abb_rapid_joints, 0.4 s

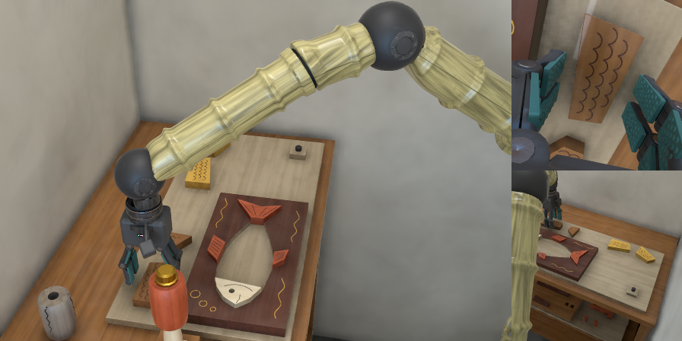R joints 130 12 -1 67 -8 -63 -63, 923 -384 56, 0 0 -100, 84 -55 0, 68. Torso joints 423. Base. Camera 1125 466 906, -36 -73 -58, -90 44 0
MoveAbsJ [130.4,11.8,-1.2,66.9,-7.6,-62.9,-63.3], vmax, fine, tool0;
g_MoveTo 68.4;
Set_torso [423.3];
Set_base [0.0,0.0,0.0];

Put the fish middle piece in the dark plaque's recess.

MoveAbsJ [130.0,11.9,-1.2,67.1,-7.6,-62.3,-63.3], vmax, fine, tool0;
g_MoveTo 38.4;
